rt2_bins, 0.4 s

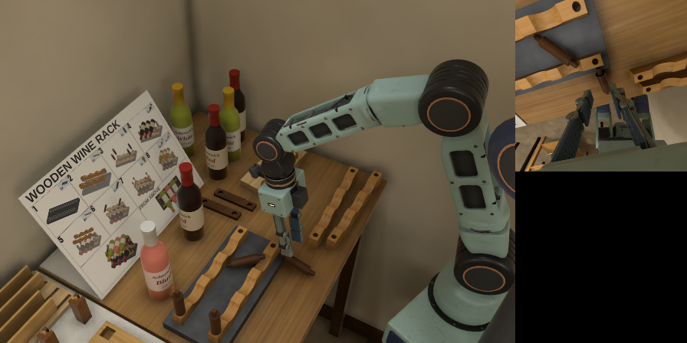R 371 173 102, -19 -5 -98, 31 -95 -1, 36. Base. Camera -145 724 1070, 53 -47 -71, -65 -76 0

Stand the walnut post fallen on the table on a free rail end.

0 129 124 122 129 130 133 189 128 128 128
